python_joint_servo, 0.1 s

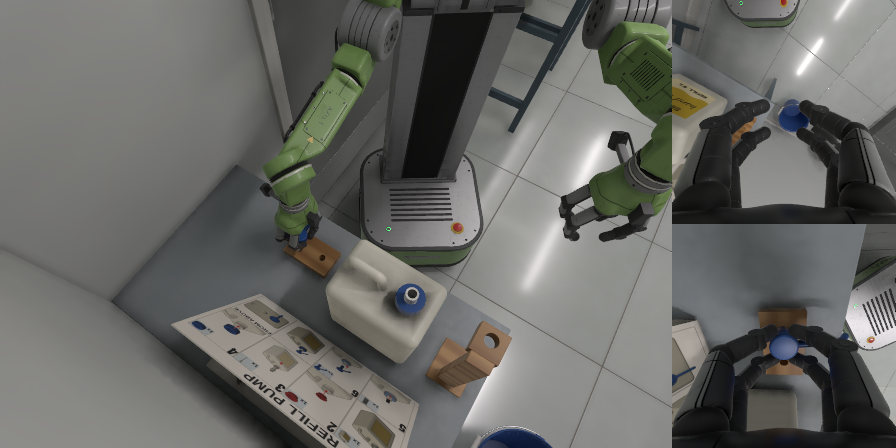R joints 30 -16 43 56 151 94 -24, 404 -384 789, 5 -3 -100, -83 56 -6, 11, tips 19 -14 146, 18 13 146, -18 12 145, -18 -12 146. L joints -10 -10 67 58 116 152 34, 499 122 1029, 0 0 -100, 4 100 0, 32, tips 18 24 147, 18 -24 147, -18 -24 147, -18 24 147. Torso joints 828. Base. Camera 790 -267 1657, -43 -4 -90, 0 100 -4
right.servo_j([0.519, -0.287, 0.749, 0.971, 2.644, 1.641, -0.412])
right.gripper.move(0.011)
right.move_thumb(0.019, -0.014, 0.146)
right.move_index(0.018, 0.013, 0.146)
right.move_middle(-0.018, 0.012, 0.145)
right.move_ring(-0.018, -0.012, 0.146)
left.servo_j([-0.178, -0.178, 1.165, 1.017, 2.026, 2.660, 0.593])
left.gripper.move(0.032)
left.move_thumb(0.018, 0.024, 0.147)
left.move_index(0.018, -0.024, 0.147)
left.move_middle(-0.018, -0.024, 0.147)
left.move_ring(-0.018, 0.024, 0.147)
torso.move(0.828)
base.move(0.000, 0.000, 0.000)

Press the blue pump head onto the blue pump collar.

right.gripper.move(0.000)
right.move_thumb(0.018, -0.009, 0.144)
right.move_index(0.018, 0.006, 0.143)
right.move_middle(-0.018, 0.005, 0.143)
right.move_ring(-0.018, -0.005, 0.143)
